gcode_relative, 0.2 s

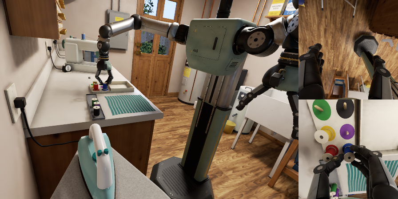R 543 -409 69, -3 2 -100, -99 12 3, 23, tips 0 -19 144, 23 14 145, 0 22 147, -23 14 145. L 348 437 221, 0 0 -100, 0 -100 0, 126, tips 0 76 145, 23 -74 147, 0 -74 147, -23 -74 147. Base. Camera 855 566 391, -54 -75 -38, -84 53 12

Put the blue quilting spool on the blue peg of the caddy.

T1 G91 G1 X0.2 Y-0.8 Z-5.5 A0.0 B0.0 C0.0 S8.5
